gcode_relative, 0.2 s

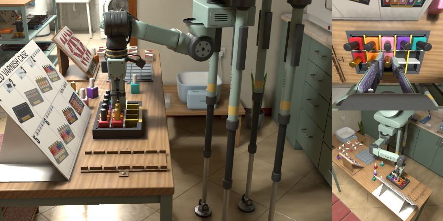R 612 412 77, 0 1 -100, -19 -98 -1, 19. Base. Camera 737 1594 562, -21 -89 -40, -97 23 1

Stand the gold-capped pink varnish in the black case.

G91 G1 X0.0 Y0.0 Z0.0 A0.0 B0.0 C0.0 S27.1
